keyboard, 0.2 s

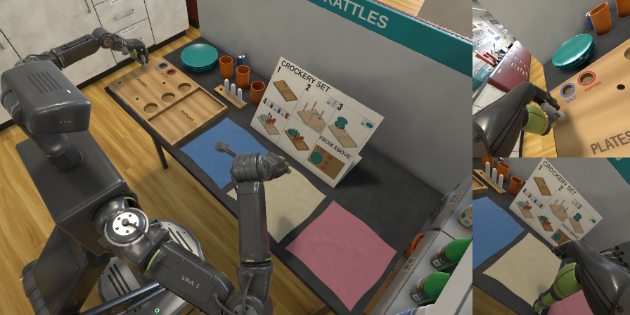R 82 752 445, -1 100 -1, 65 1 76, 96, tips 15 -12 123, 21 106 124, 4 106 125, -13 107 122, -28 104 102. L -436 884 1159, 8 99 11, -66 14 -74, 4, tips 20 -39 123, 27 -58 126, 4 -57 125, -10 -44 55, -22 -42 50. Base. Camera 1753, 0 82 57, 100 0 0

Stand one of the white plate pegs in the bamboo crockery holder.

R> s1 L> f6 s1 x4
